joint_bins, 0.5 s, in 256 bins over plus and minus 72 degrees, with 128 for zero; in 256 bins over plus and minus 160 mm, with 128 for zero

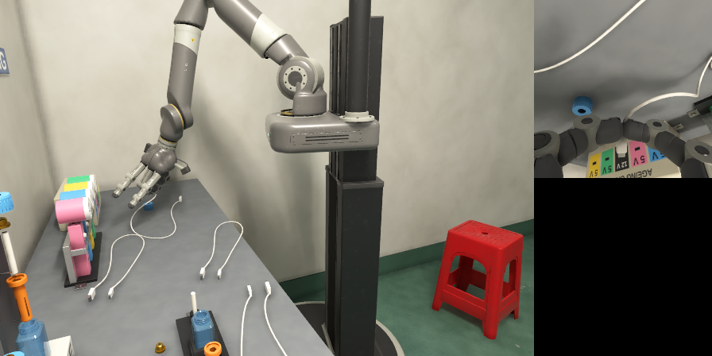R joints 24 40 19 132 44 -26 -110, 557 -74 89, 44 -12 -89, 40 91 7, 0, tips 0 -12 158, 30 125 157, 0 8 160, -30 126 156. Torso joints 830. Base. Camera 234 1105 462, -6 -96 -28, -100 7 -4

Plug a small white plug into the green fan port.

119 136 126 110 92 163 98 0 128 128 128 128 128 128 128 128 128 128 128 128 128 128 128 128
